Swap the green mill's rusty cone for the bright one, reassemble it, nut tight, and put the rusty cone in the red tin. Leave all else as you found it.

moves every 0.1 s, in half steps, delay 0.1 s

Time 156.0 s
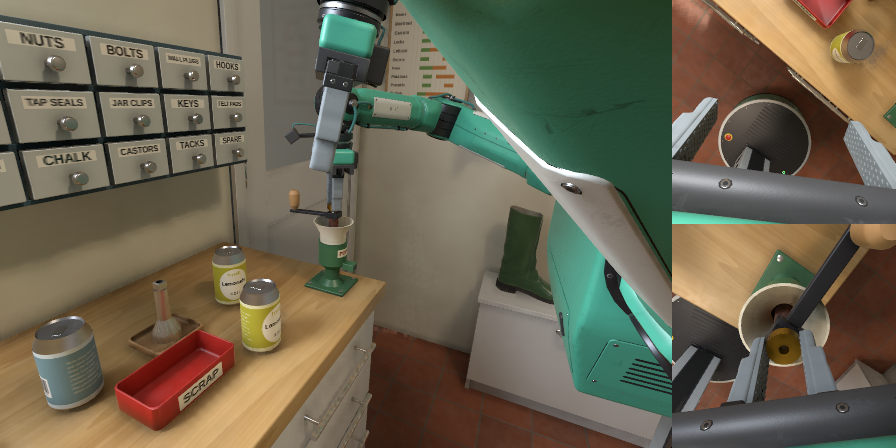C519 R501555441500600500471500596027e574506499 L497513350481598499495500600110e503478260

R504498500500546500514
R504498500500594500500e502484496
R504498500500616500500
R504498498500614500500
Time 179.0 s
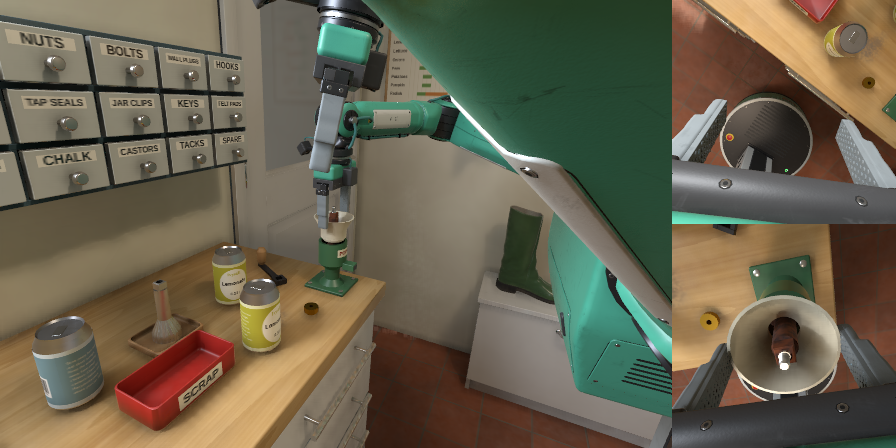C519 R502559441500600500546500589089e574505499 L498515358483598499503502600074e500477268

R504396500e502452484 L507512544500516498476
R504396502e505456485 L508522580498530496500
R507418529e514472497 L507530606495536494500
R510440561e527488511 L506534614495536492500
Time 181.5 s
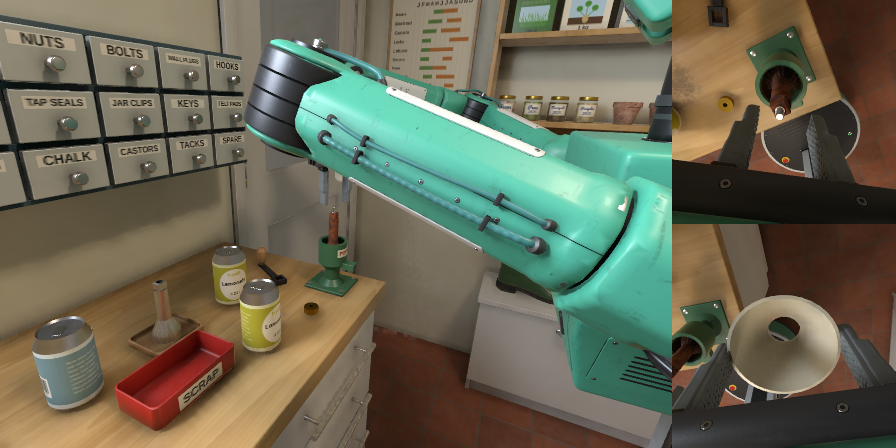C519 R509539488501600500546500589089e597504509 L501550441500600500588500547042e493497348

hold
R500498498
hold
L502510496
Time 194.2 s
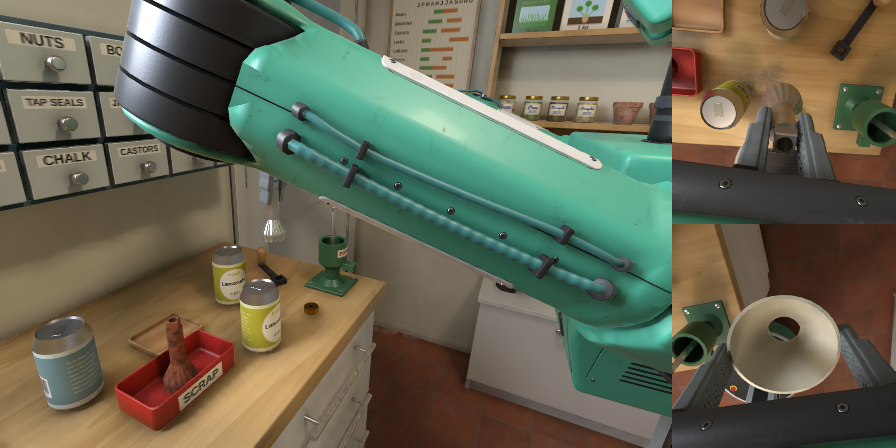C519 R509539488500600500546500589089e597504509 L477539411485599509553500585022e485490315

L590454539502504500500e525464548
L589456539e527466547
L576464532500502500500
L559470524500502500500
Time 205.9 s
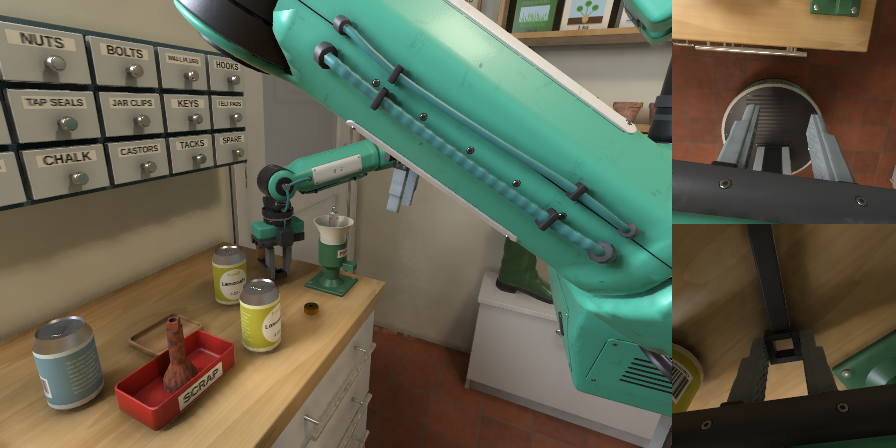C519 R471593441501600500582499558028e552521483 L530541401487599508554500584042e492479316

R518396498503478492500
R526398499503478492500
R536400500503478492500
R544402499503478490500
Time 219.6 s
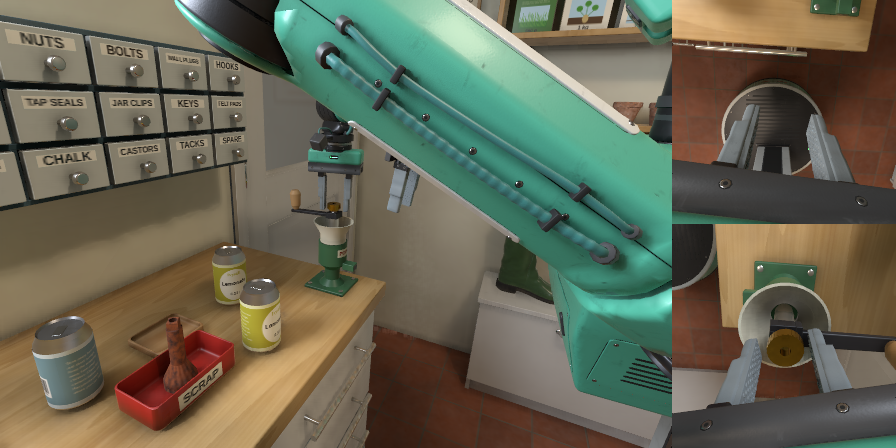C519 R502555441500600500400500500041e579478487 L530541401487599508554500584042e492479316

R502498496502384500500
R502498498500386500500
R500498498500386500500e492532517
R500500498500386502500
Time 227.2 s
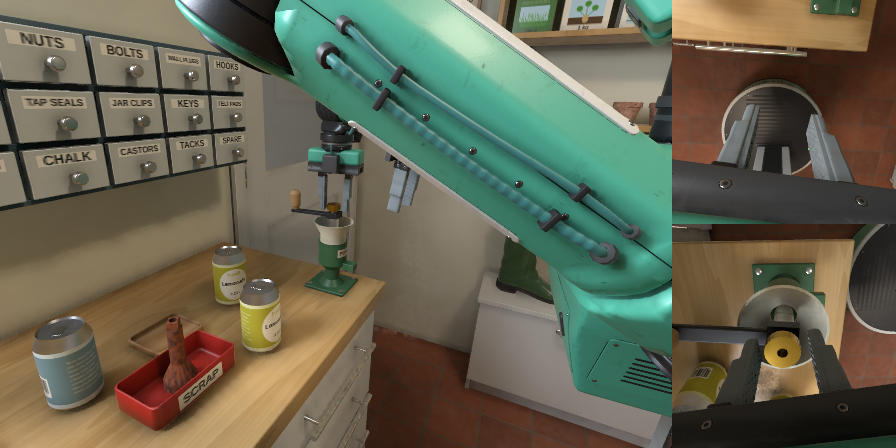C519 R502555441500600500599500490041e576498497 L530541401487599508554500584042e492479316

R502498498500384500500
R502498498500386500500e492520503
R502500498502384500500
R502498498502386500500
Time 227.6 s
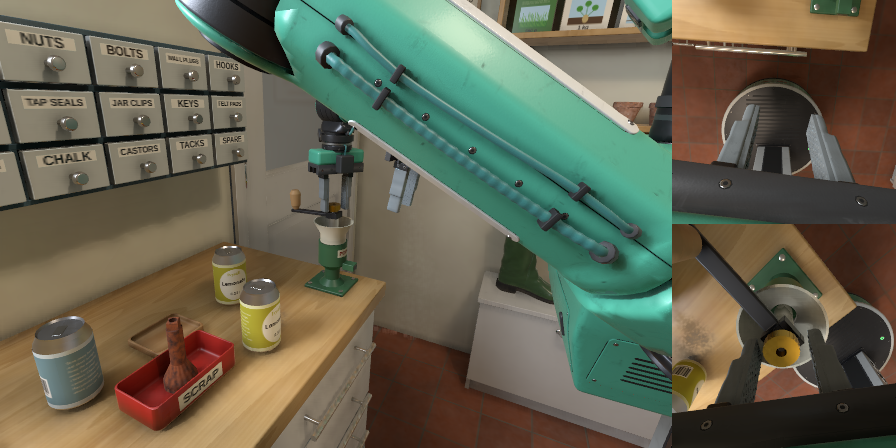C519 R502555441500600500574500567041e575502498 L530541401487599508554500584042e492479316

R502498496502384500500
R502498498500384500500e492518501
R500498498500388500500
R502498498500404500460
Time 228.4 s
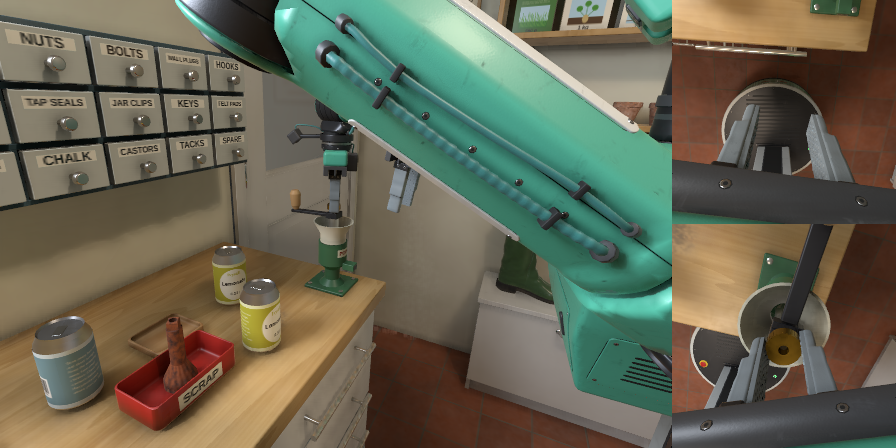C519 R502555441500600500523500597027e574506499 L530541401487599508554500584042e492478316

R502498498500616500500e501480494
R502498500500616500500
R502498500500616500500
R502498500500614500500e501482494
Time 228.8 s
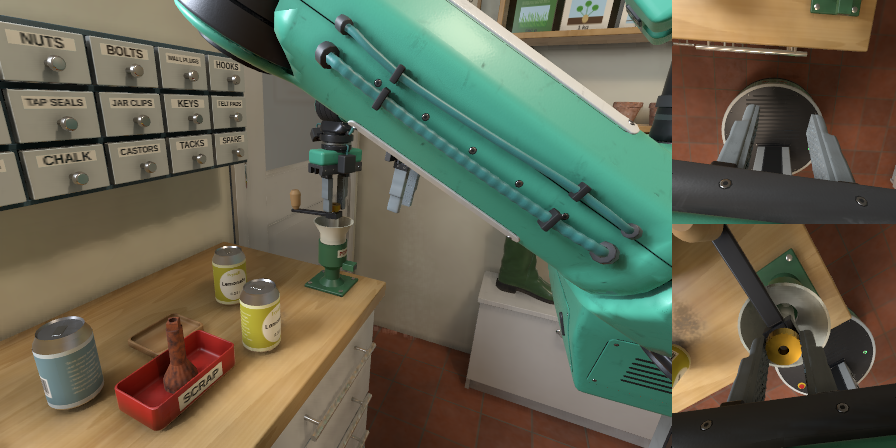C519 R501555441500600500588500548027e575502498 L530541401487599508554500584042e492479316

R502498500500616500500
R504498500498616500500
R504498502498614500500e503478494
R504498502500616500500
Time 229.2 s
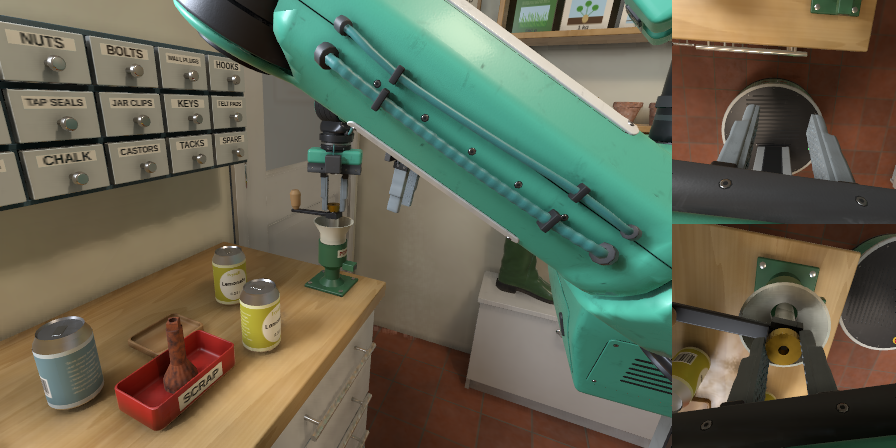C519 R501555441500600500594500467027e576497497 L530541401487599508554500584042e492479316

R506498501500616500500
R506498501500616498500
R506498499500614498500e501474488
R506498499500614498500
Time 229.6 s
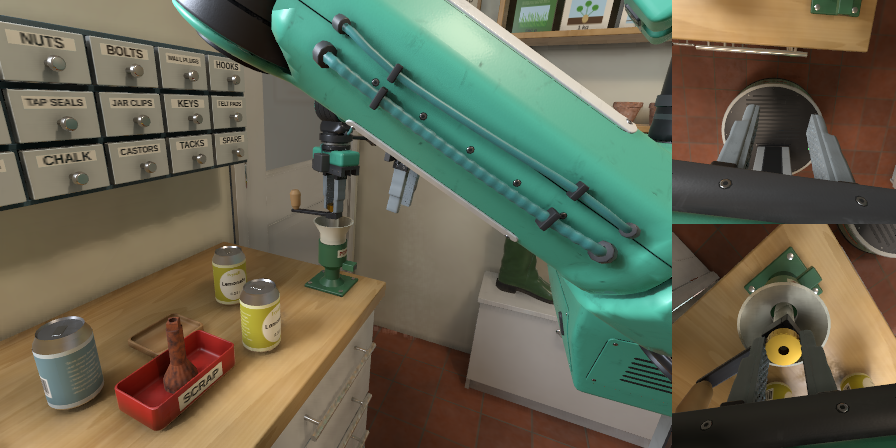C519 R501555441499600500539500408027e577492495 L530541401487599508554500584042e492478316

R506498499500616498500
R508498499500614498500e503474486
R508498499500616498500e502470484
R508498497500614498500e500472484
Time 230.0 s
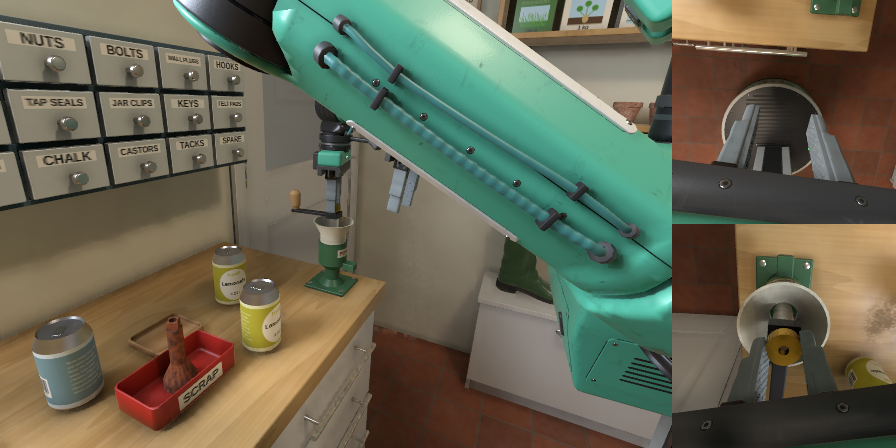C519 R501555441499600500458500409027e578486492 L530541401487599508554500584042e492479316

R506498497498616498500e500472484
R506498497498614498500
R506498497498616498500
R506498497500616500500
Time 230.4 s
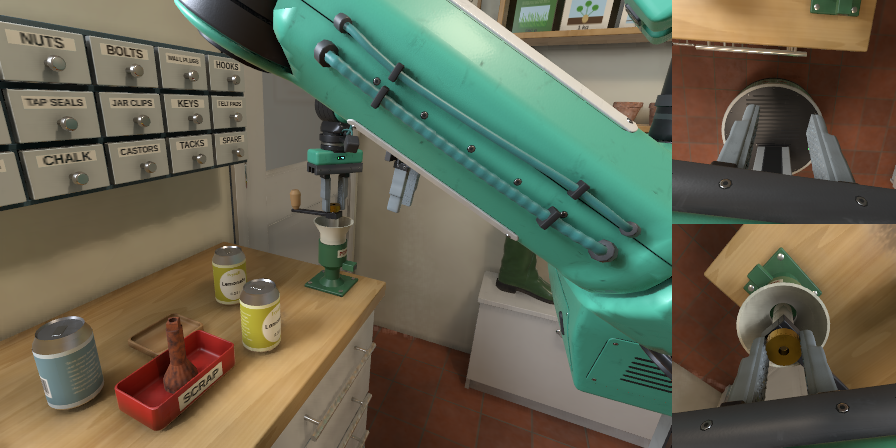C519 R501556441500600500404500471027e579480489 L530541401487599508554500584042e492478316

R506498497500614500500e503466476
R504498498498614500500
R504498498498612500500
R504498498500604500500
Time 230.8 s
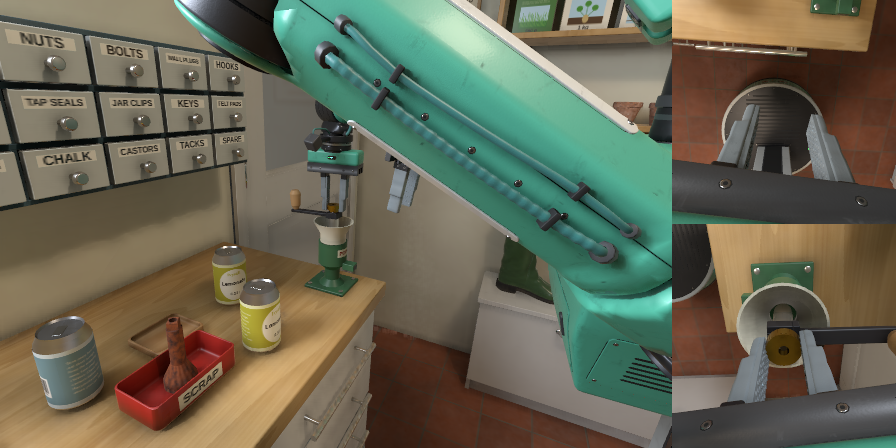C519 R501556441500600500414500551027e580473484 L530541401487599508554500584042e492479316

R504498498500566500500
hold
R504498498500504500500
hold
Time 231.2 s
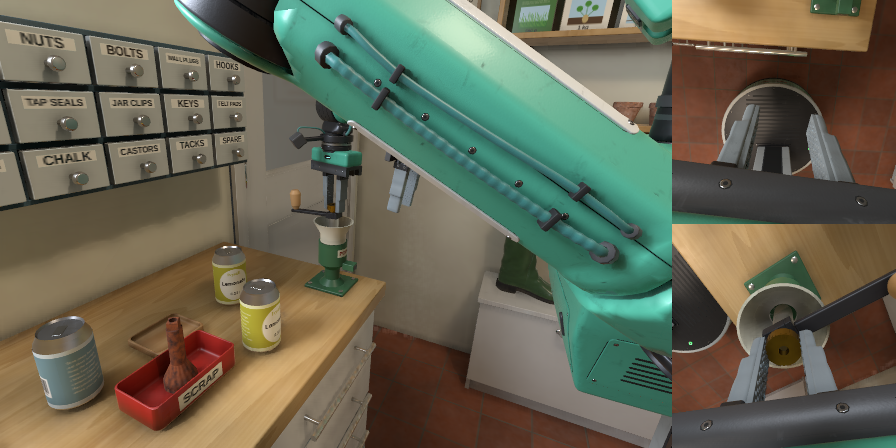C519 R501556441500600500432500574027e580470482 L530541401487599508554500584042e492479316

hold
R502498498500452500513
R502498498500406500500e492530521
R504498498500386500500
R504498498502384500500
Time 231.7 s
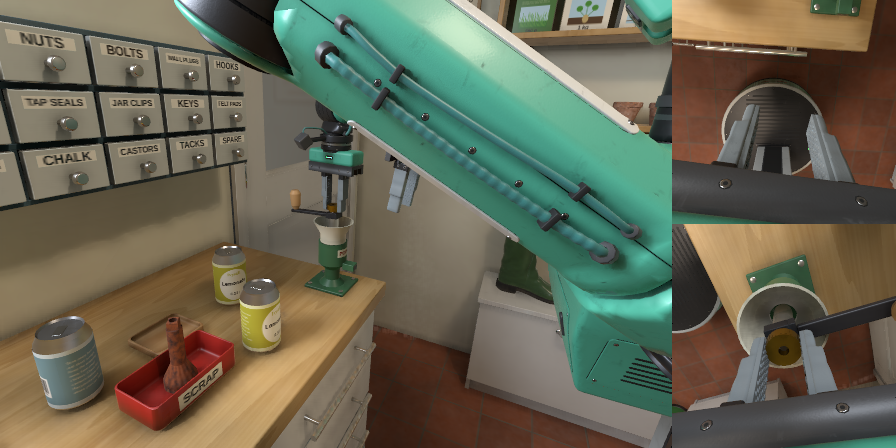C519 R501556441500600500408500540027e580475485 L530541401487599508554500584042e492479316

R504498496502382500500
R504498496500382500500
R504498498500384500500e492534519
R502498500500386500500
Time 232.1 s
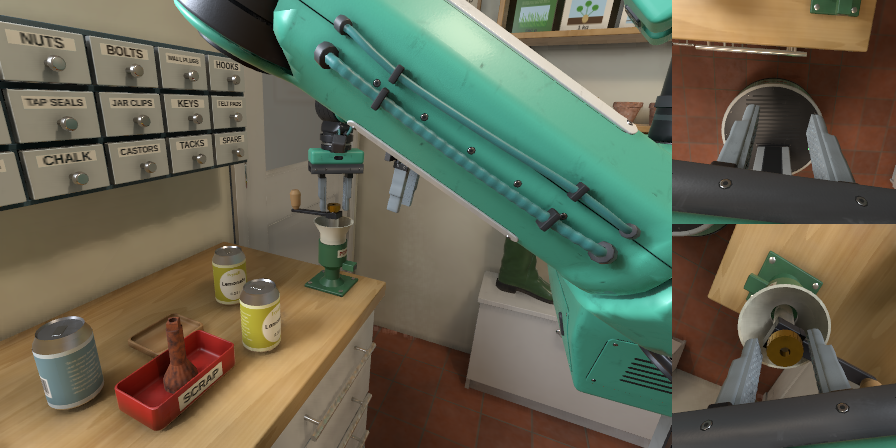C519 R502555441500600500409500458040e579482490 L530541401487599508554500584042e492479316

R500498498502384500500
R500498498500386500500
R502498498500384502500e493528513
R502498498500386502500
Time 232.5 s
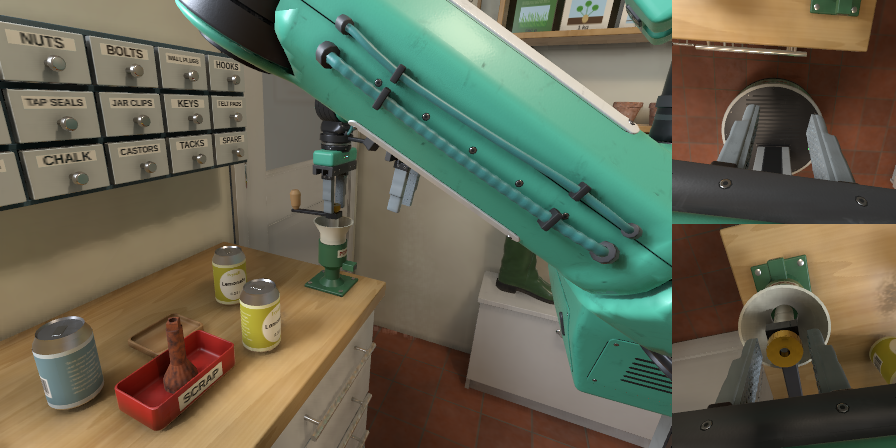C519 R501555441500600500471500404040e578489494 L530541401487599508554500584042e492479316

R502498498502386500500
R502500498502384500500e491530509
R502500498500384500500
R502498498500386500500e493524507
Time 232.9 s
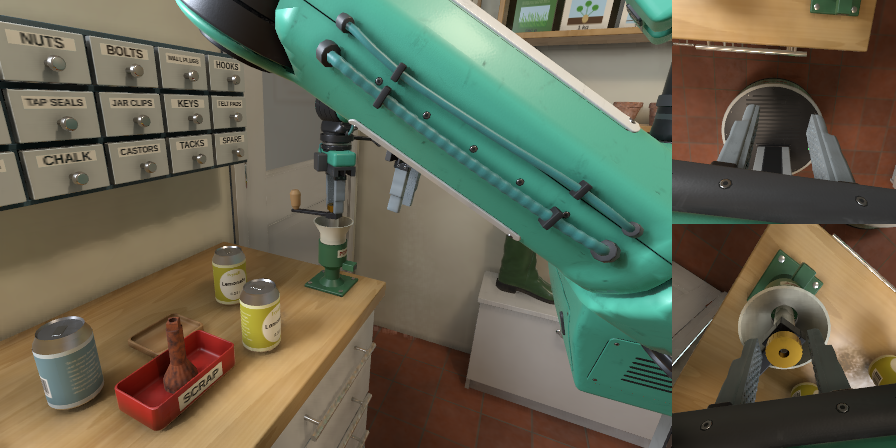C519 R502555441500600501551501414040e576494496 L530541401487599508554500584042e492479316

R502498498500386500500
R502498498500386500500
R502498498500384500500e492524505
R502498498502384500500
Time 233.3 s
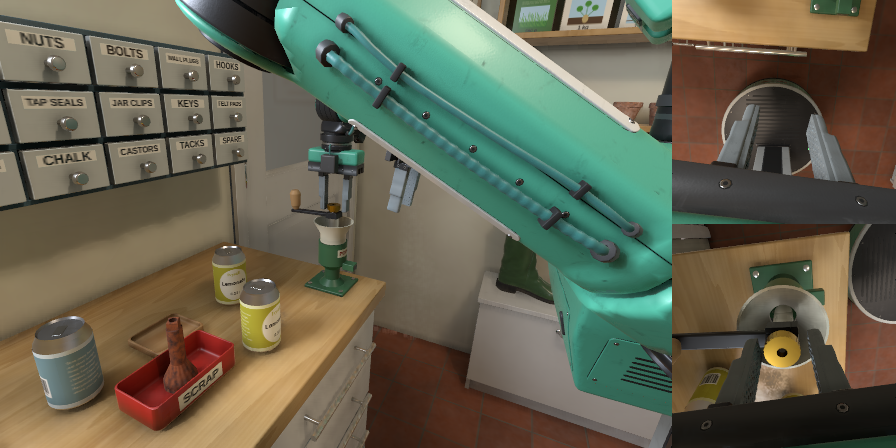C519 R502555441500600500598500481040e575499497 L530541401487599508554500584042e492479316

R502498498502386502500
R502498498500386500500e492520503
R502498498500386500500
R500498498500386500500
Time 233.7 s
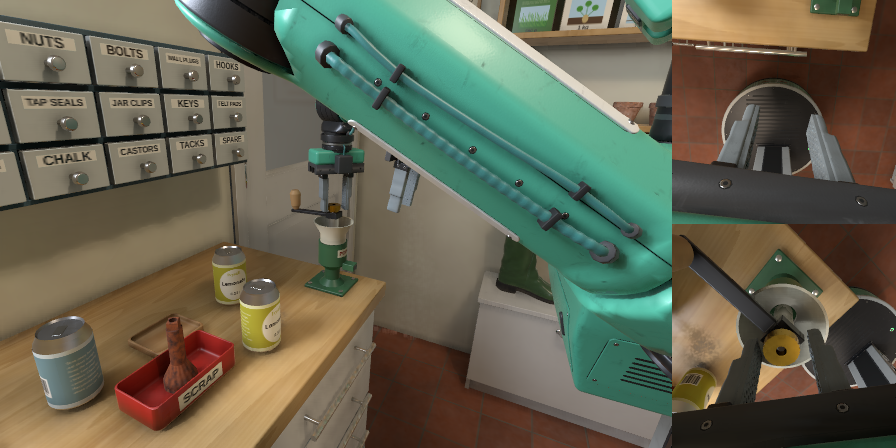C519 R502555441500600500580500559040e575503498 L530541401487599508554500584042e492478316

R502500498502384500500e492520501
R502498498502386500500
R502498496500386500500
R502498498500402500460e494514501
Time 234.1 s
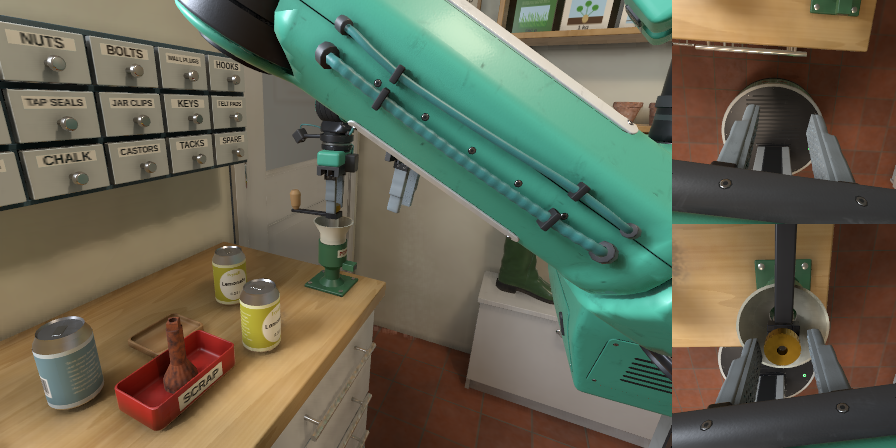C519 R502555441500600500510500600040e573508499 L530541401487599508554500584042e492479316

R502498498500480500500
R502498498500564500500
R502498498500608500500
R502498498500616500500e501478494
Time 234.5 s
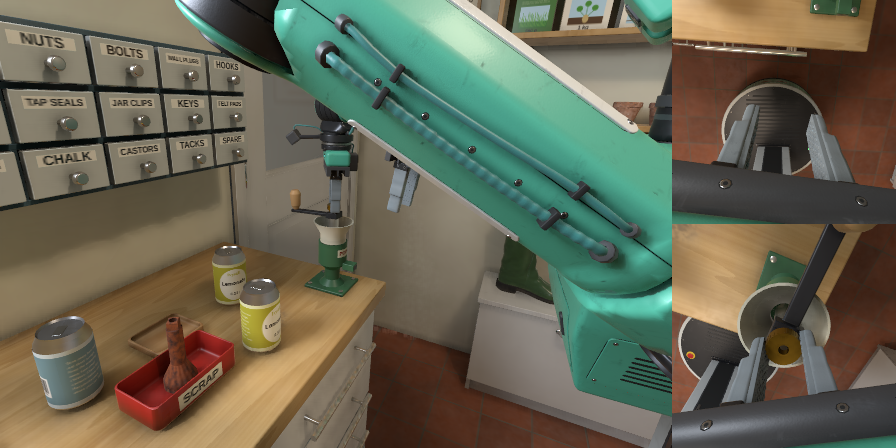C519 R502555441500600500512500599028e574506499 L530541401487599508554500584042e492479316

R502498498500614500500
R502498500500616500500
R502498500500616500500
R502498500500614500500e504482496
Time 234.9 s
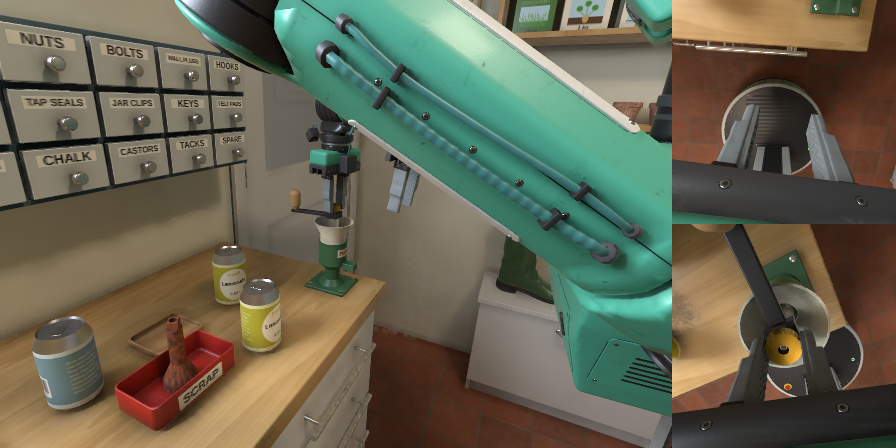C519 R501555441500600500582500558028e574502498 L530541401487599508554500584042e492479316

R502498500498616500500
R504498500498614500500e503478494
R504498502500616500500
R504498502500616500500
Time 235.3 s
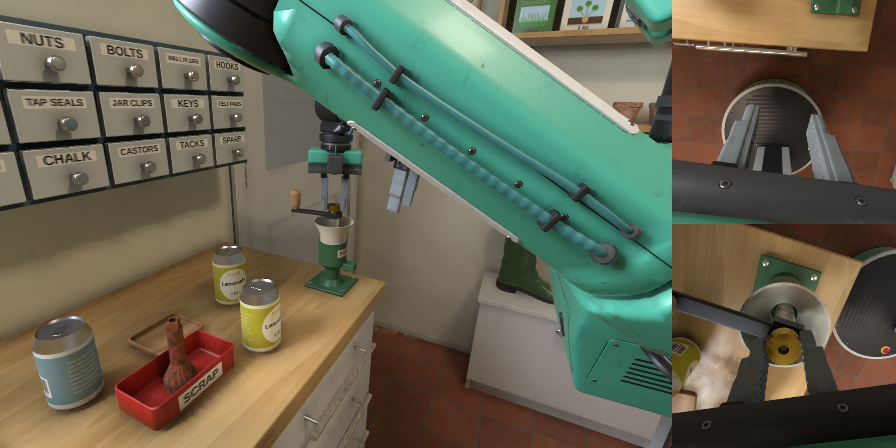C519 R501556441500600500598500478028e575497497 L530541401487599508554500584042e492478316

R506498501500616500500e503478492
R506498501500616500500
R506498499500614498500
R506498499500616498500e501476488
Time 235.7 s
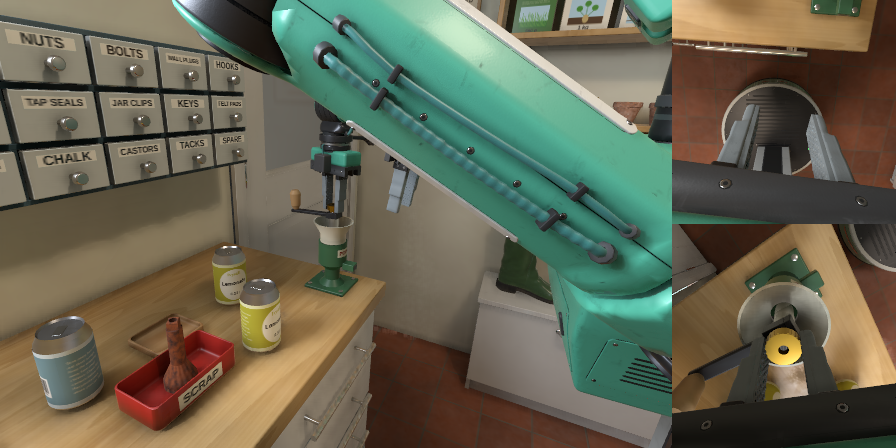C519 R501556441499600500549500413028e576493495 L530541401487599508554500584042e492479316

R506498499500616498500
R508498499500616498500
R508498499498616498500e503474488
R508498497498616498500e502470484
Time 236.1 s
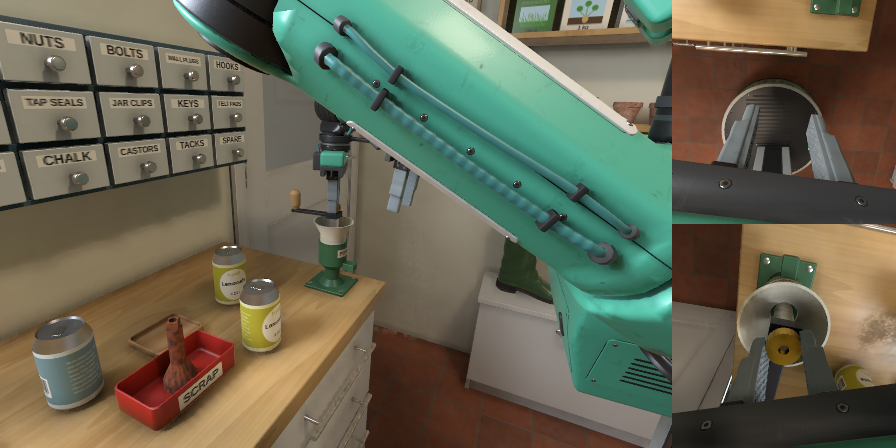C519 R501556441500600500468500405028e578487493 L530541401487599508554500584042e492478316

R508496497500614498500e502470484
R506496497500616498500e500472482
R506496497498614500500
R506496497498614500500
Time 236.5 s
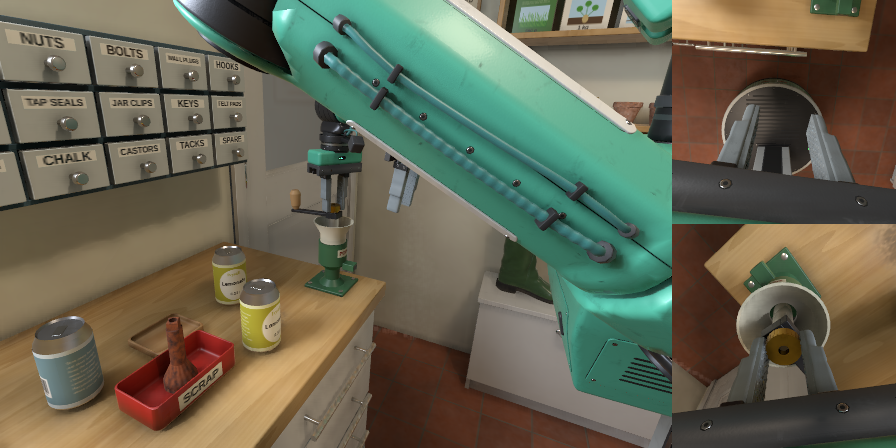C519 R501556442500600500408500461028e579481489 L530541401487599508554500584042e492479316

R506496497498614500500e502468476
R506496497498616500500
R504496496500614500500
R504496498500602500500
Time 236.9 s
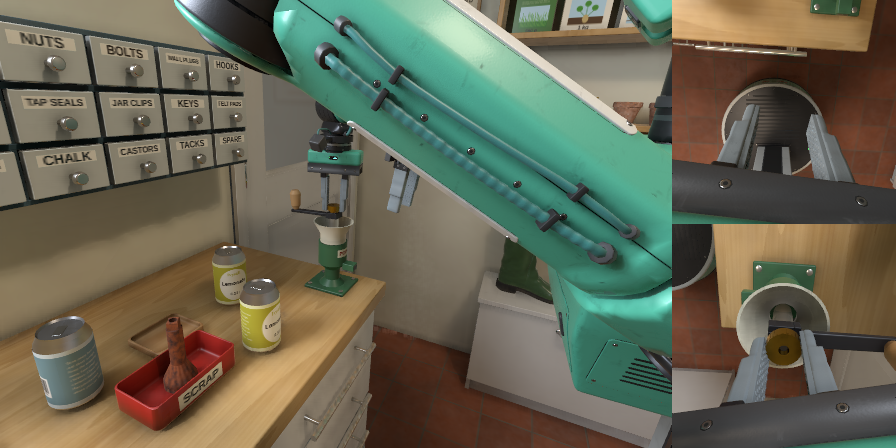C519 R501556441500600500409500542028e580473484 L530541401487599508554500584042e492479316

R504496498500564500500
hold
R502496498500504500500
hold
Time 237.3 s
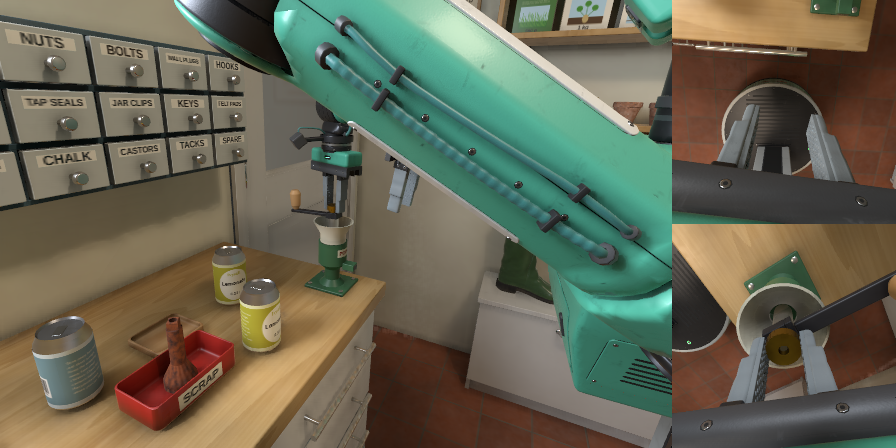C519 R501556441500600500431500573028e580471482 L530541401487599508554500584042e492479316

R502496498500492500513
R502496498500454500500
R504496498500412500500
R502500498500390500500e491536525
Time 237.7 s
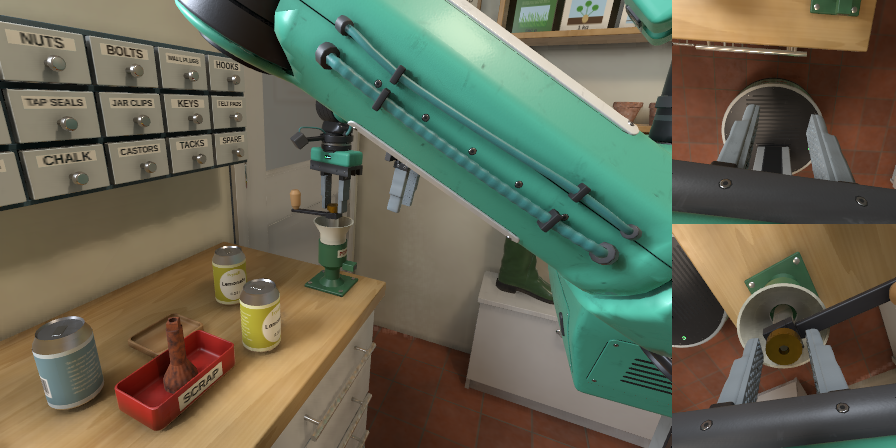C519 R502555441500600500417500556041e580474485 L530541401487599508554500584042e492479316

R502500498502384500500
R502498498502384500500
R502498498500384500500
R502498498500384500500e492534517
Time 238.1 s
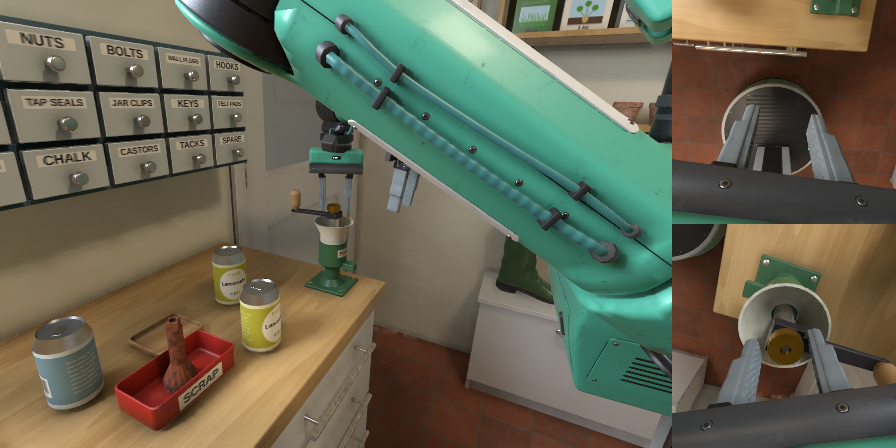C519 R502555441500600500403500477041e579482490 L530541401487599508554500584042e492479316

R502498498500384500500
R502498498502386502500
R502500498502384500500e491530513
R502500498500384500500
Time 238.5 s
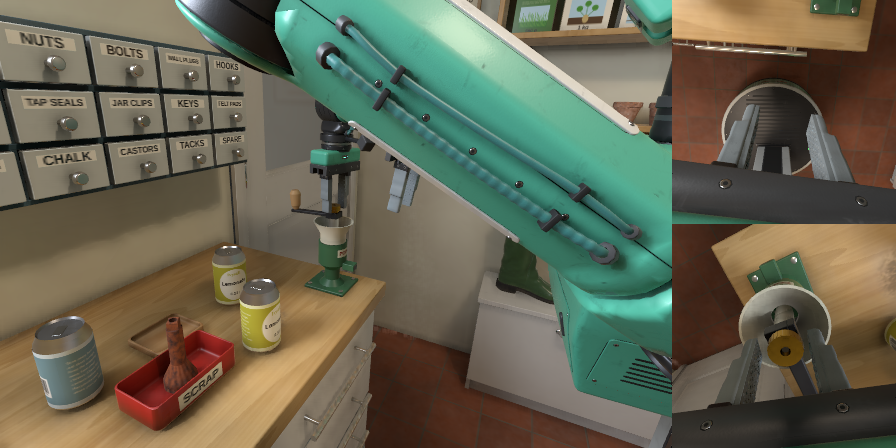C519 R502555441500600500452500412041e578488493 L530541401487599508554500584042e492479316

R502498498500386500500
R502498500500386500500e493526511
R502498498500386500500
R500498498500386502500
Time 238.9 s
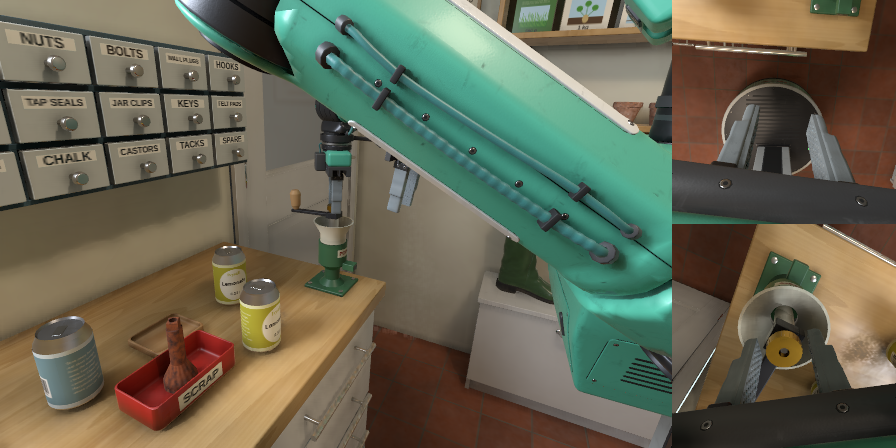C519 R502555441500600500533500406041e577493495 L530541401487599508554500584042e492478316

R502500498500384502500e493526507
R502498498502384500500
R502498498502384500500
R502498496500384500500e492524505
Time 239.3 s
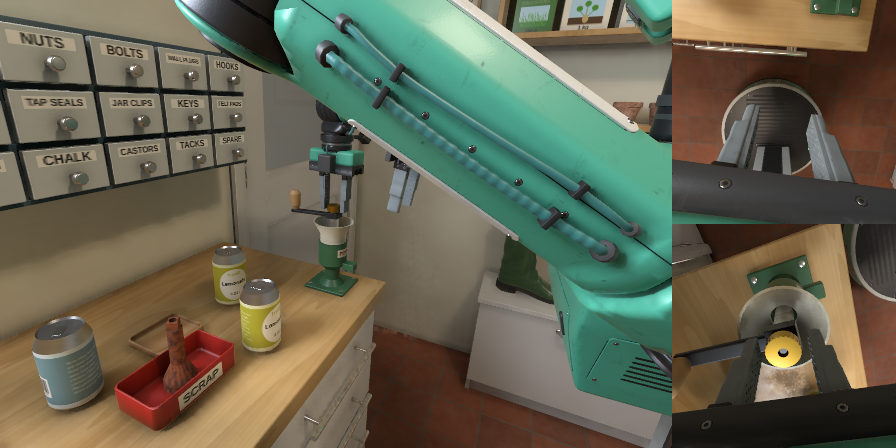C519 R502555441500600500592500461041e575498497 L530541401487599508554500584042e492478316

R502498498500386500500
R502498498500386500500
R502498498502386500500e492520503
R500498498502384500500
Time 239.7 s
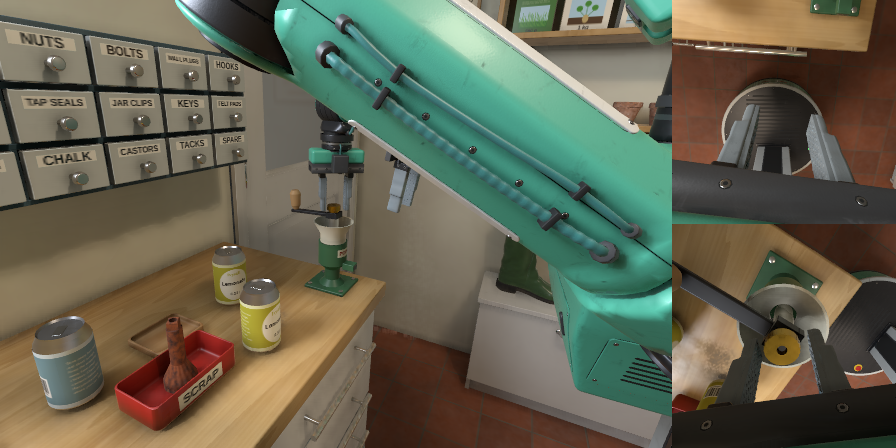C519 R502555441500600500591500542041e575503498 L530541401487599508554500584042e492479316

R502498498500384500500
R502500498500386500500e494520503
R502498498500386502500
R502498498502388500500
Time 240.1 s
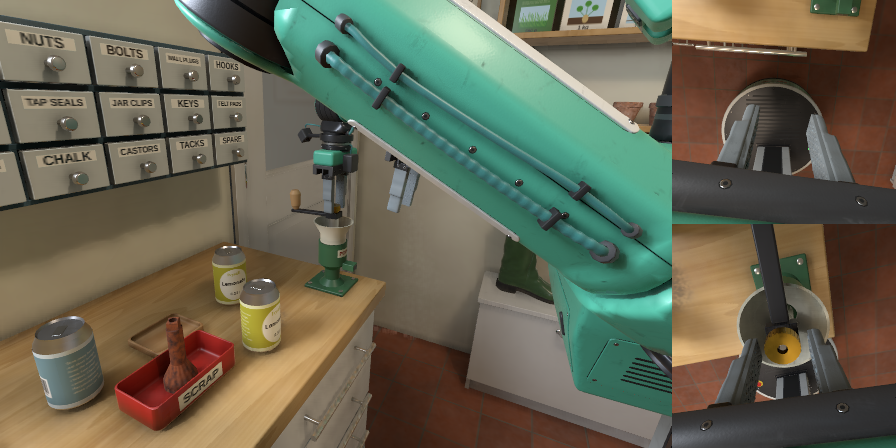C519 R502555441500600500529500596041e574507499 L530541401487599508554500584042e492479316

R502498498502408500460e492514499
R502498498500484500500
R502498498500566500500
R502498498500606500500e502482496
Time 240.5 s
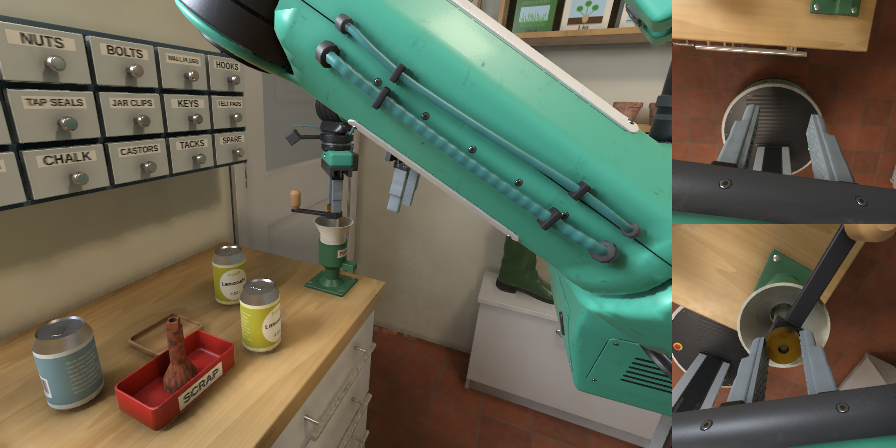C519 R502556441500600500494500600027e573508499 L530541401487599508554500584042e492479316

R502498498500616500500
R502498498500618500500
R502498500498616500500e504482496
R502498500498614500500
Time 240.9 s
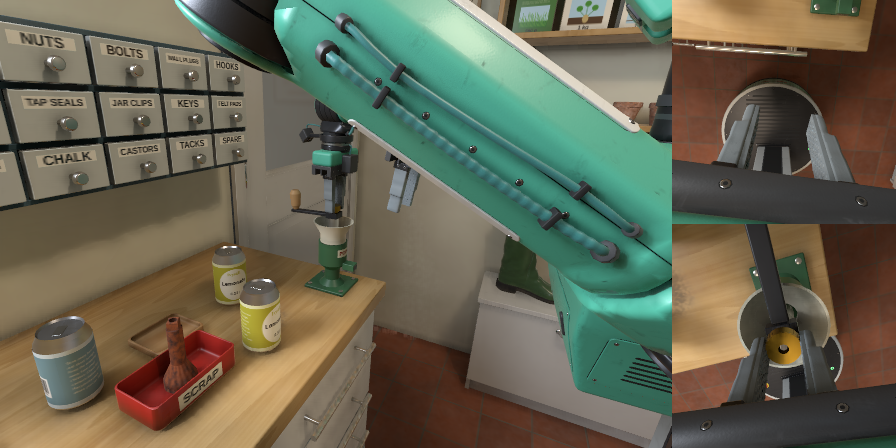C519 R502556441500600500570500572027e574503498 L530541401487599508554500584042e492479316

R502498500500614500500
R502498500500614500500
R504498500500616500500e503478494
R504498502500616500500
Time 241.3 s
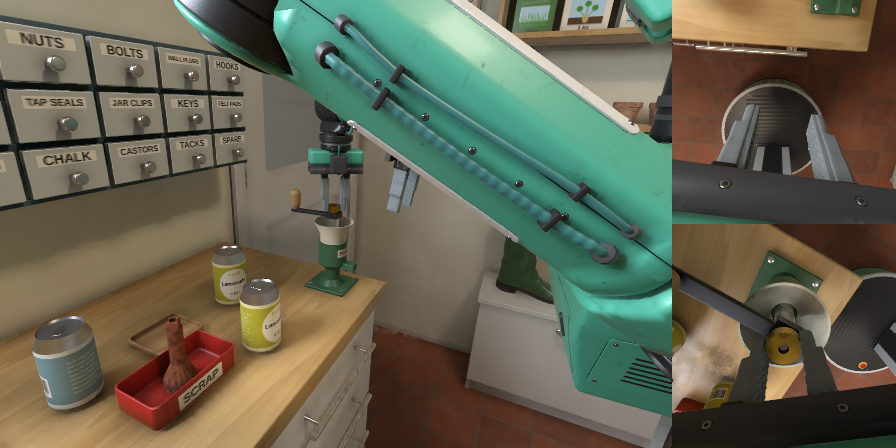C519 R501556441500600500600500497027e575499497 L530541401487599508554500584042e492479316

R504498502500616500500
R506498501500616500500e503480494
R506496501500614500500
R506496499500616500500e503474490
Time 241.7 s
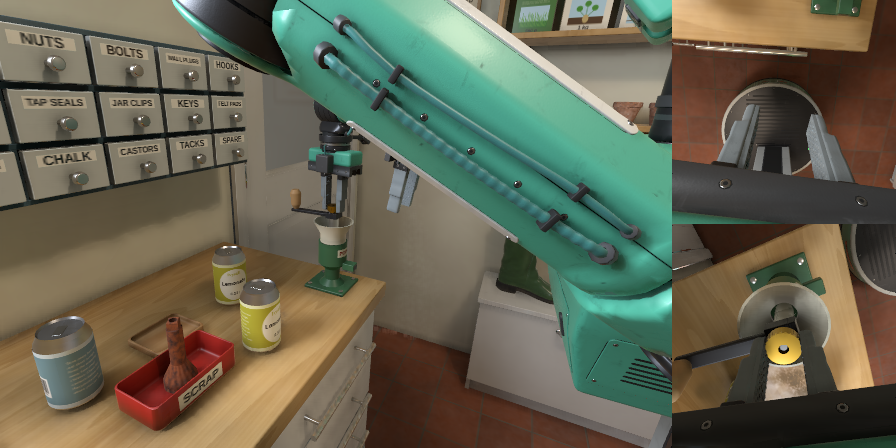C519 R501556441500600500565500424027e576495496 L530541401487599508554500584042e492478316

R506496499500616500500
R508496499500614500500e503474488
R508496499498616500500e505472487
R508496499498614498500e503472486
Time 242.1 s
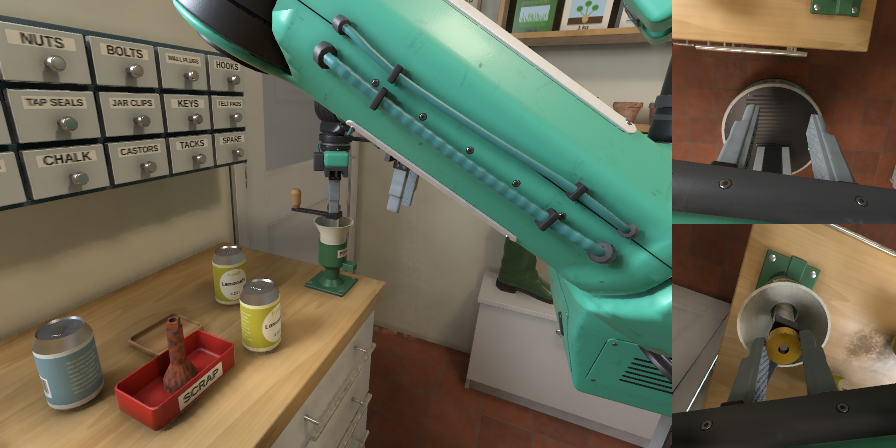C519 R501556441499600500488500401027e578489494 L530541401487599508554500584042e492479316

R508496497500618498500
R504496498500620498500
R500496500498620500500
R500498504500618500500e504468481
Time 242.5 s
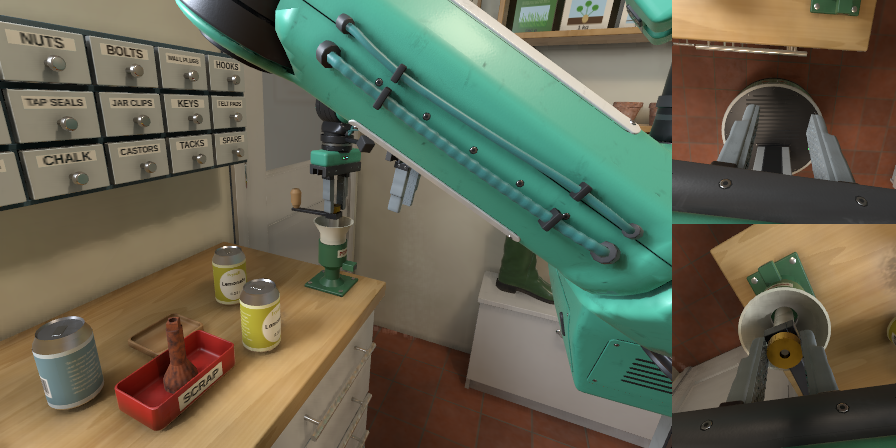C519 R502556441500600500418500443029e578483491 L530541400487599508554500584042e492479316

R502498502500618500500
R504498500500618500500
R504498500500618500500
R504498500500614500500
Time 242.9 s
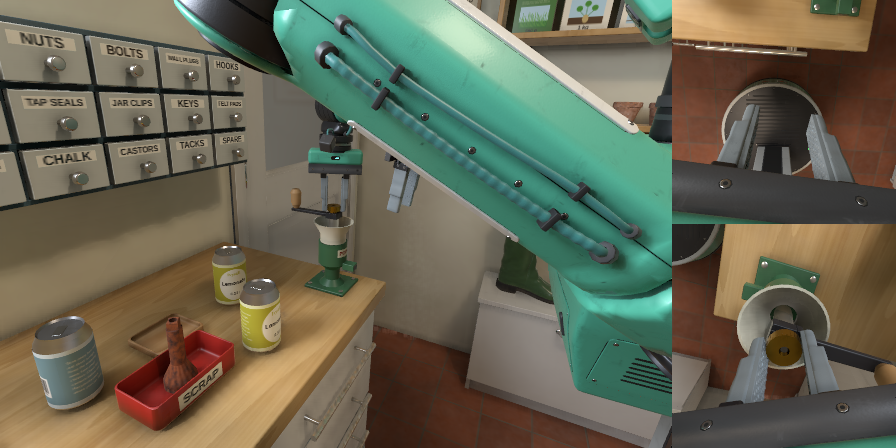C519 R501556441500600500402500522029e579476486 L530541401487599508554500584042e492479316

R504496500500600500500e501466472
R504496498500566500500
hold
hold
